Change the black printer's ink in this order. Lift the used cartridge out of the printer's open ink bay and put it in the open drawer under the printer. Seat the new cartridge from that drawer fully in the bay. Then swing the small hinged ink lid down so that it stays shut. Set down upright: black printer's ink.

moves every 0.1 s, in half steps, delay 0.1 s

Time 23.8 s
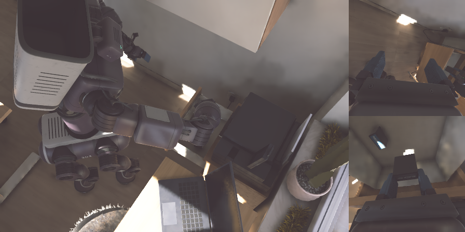C564 R555911434524596484555500584049e526807381 L454897536552585504579454458094e383802582

R498544499
R496576500
R499590502
R499596502
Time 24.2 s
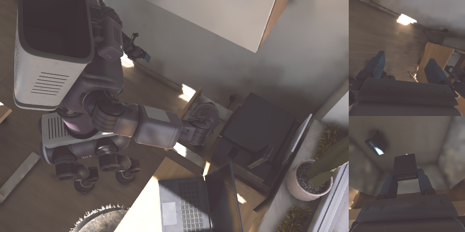C564 R555924434523596484555501584049e521817386 L454897536552585504579454458094e383802582

R499592502
R499578502
R499560502501498498500
R502542501
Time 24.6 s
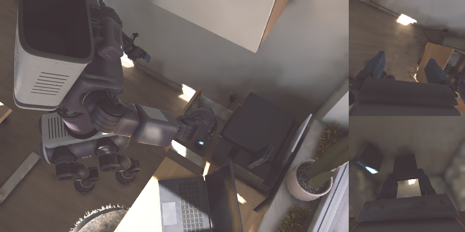C564 R555940434524596484555500584049e510830396 L454897536552585504579454458094e383802582

R500532500500500500519
R500516500
hold
hold
